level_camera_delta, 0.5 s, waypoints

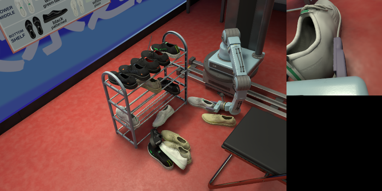R 397 1549 1554, -79 16 59, 59 0 80, 66. Base. Camera 1593, -7 67 74, 99 10 0

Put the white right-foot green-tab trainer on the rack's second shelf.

R505480505500500501487 B500500500
